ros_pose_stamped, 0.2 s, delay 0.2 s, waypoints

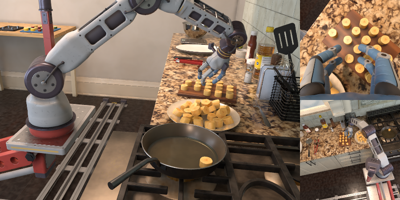R 868 326 1000, -29 41 -87, 82 57 0, 40, tips 18 -28 147, 18 28 147, -18 28 147, -18 -28 147. Base. Camera 742 -868 1398, -10 91 -40, 99 12 3
pose: {position: {x: 0.8677, y: 0.3261, z: 1.0000}, orientation: {x: -0.449, y: -0.855, z: -0.119, w: 0.231}}
gripper: {position: 0.0402}
thumb: {thumb_x: 0.0184, thumb_y: -0.0280, thumb_z: 0.1469}
index: {index_x: 0.0184, index_y: 0.0281, index_z: 0.1466}
middle: {middle_x: -0.0184, middle_y: 0.0281, middle_z: 0.1467}
ring: {ring_x: -0.0184, ring_y: -0.0283, ring_z: 0.1467}
base: {forward: 0.0000, left: 0.0000, turn_left: 0.000}

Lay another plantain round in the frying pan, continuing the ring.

pose: {position: {x: 0.8677, y: 0.3257, z: 0.9911}, orientation: {x: -0.453, y: -0.853, z: -0.122, w: 0.229}}
gripper: {position: 0.0394}
thumb: {thumb_x: 0.0184, thumb_y: -0.0272, thumb_z: 0.1469}
index: {index_x: 0.0184, index_y: 0.0276, index_z: 0.1464}
middle: {middle_x: -0.0184, middle_y: 0.0283, middle_z: 0.1467}
ring: {ring_x: -0.0184, ring_y: -0.0281, ring_z: 0.1467}
base: {forward: 0.0000, left: 0.0004, turn_left: 0.000}
